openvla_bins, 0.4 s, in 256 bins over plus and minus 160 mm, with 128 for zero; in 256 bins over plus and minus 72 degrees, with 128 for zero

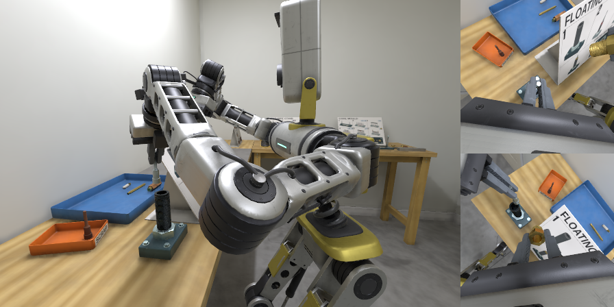R -143 -65 660, -42 91 -8, -79 -32 52, 28. L -190 12 548, -30 70 65, 85 -11 51, 7. Base. Camera 364, 0 -98 -20

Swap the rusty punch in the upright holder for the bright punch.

128 128 128 128 128 128 42 136 139 128 127 123 127 0 128 128 128
